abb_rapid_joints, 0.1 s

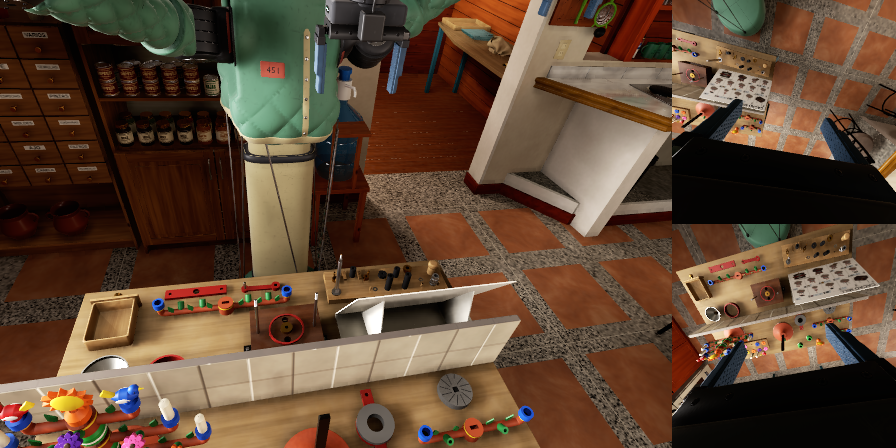R joints 115 24 -86 104 -65 98 -98, 639 56 743, 0 0 -100, 0 100 0, 110. L joints 36 123 -11 117 127 -101 17, 412 587 821, 0 0 -100, 0 100 0, 110. Torso joints 887. Base. Camera 1236 -127 975, -73 21 -65, 21 97 9
T_ROB_R: MoveAbsJ [114.8,24.4,-86.1,104.2,-64.6,97.6,-97.7], vmax, fine, tool0;
T_ROB_R: g_MoveTo 110.0;
T_ROB_L: MoveAbsJ [35.8,123.2,-10.7,117.2,127.5,-101.1,17.3], vmax, fine, tool0;
T_ROB_L: g_MoveTo 110.0;
Set_torso [887.2];
Set_base [0.0,0.0,0.0];

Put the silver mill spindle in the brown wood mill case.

T_ROB_R: MoveAbsJ [114.8,24.1,-86.1,103.9,-64.6,97.6,-97.7], vmax, fine, tool0;
T_ROB_L: MoveAbsJ [37.9,121.4,-15.7,119.6,124.4,-98.6,17.7], vmax, fine, tool0;
Set_base [0.0,0.1,0.0];
